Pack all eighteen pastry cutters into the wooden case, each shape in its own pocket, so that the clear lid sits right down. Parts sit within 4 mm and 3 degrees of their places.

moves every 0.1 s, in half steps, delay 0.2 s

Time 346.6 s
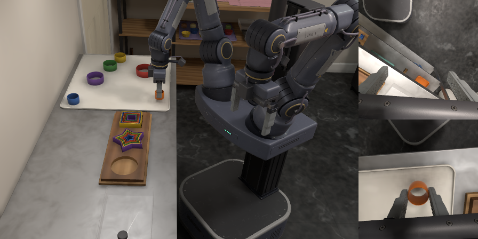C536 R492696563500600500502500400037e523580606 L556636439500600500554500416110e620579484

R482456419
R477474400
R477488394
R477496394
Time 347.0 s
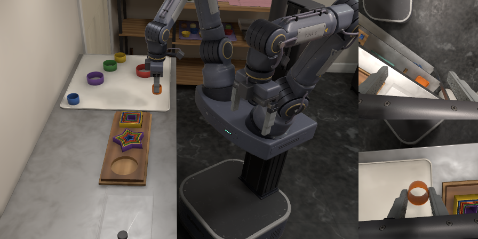C536 R489684550500600500502500400037e525579606 L556636439500600500554500416110e620579484

R477498394
R477500394
R475500396
R475498398
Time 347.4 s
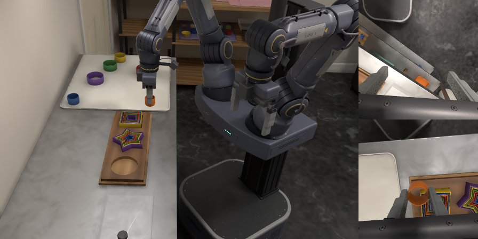C536 R484683527500600500502500400037e515582589 L556636439500600500554500416110e620579484

R477498396
R477500394
R477500396
R475498396
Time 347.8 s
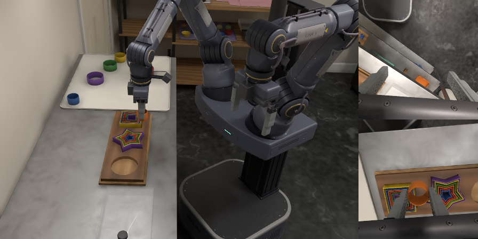C536 R479683504500600500502500400037e509588570 L556636439500600500554500416110e621579484

R475498396
R475502394
R477504396
R480508410
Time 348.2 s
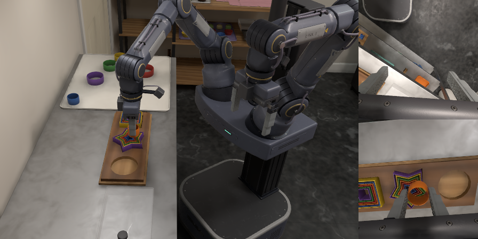C536 R473683481500600500502500400037e505599552 L556636439500600500554500416110e621579484

R481514425
R487520451
R494522474
R497514492
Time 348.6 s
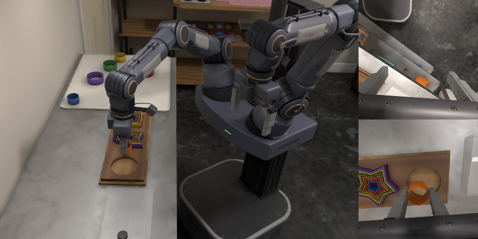C536 R469686463500600500502500400037e504618534 L556636439500600500554500416110e621579484

R498504500
hold
hold
hold
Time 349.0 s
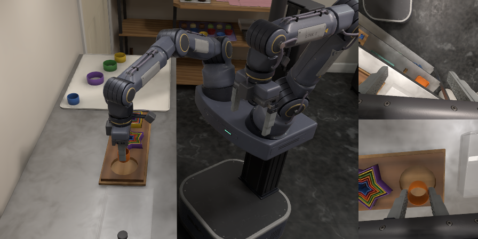C536 R469688460500600500502500400037e505624530 L556636439500600500554500416110e621579484

hold
R502498504
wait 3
R500506504
R500514506
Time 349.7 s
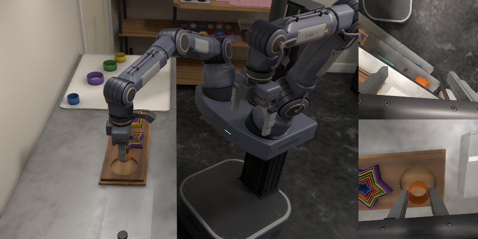C536 R469688460500600500502500400037e505624530 L556636439500600500554500416110e621579484

R500518504
R500520504
R500524502
R500524502
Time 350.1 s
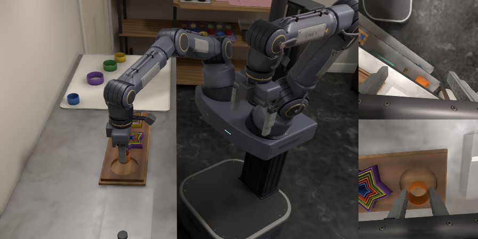C536 R469691461500600500502500400037e504624531 L556636439500600500554500416110e621579484

R502524504
R502520504
R500514502
R500508502
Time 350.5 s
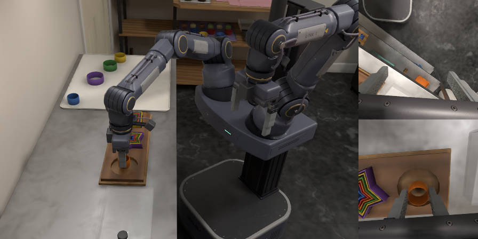C536 R468697461500600500502500400037e503625530 L556636439500600500554500416110e621579484

R502504502
hold
hold
R502500502500500500510
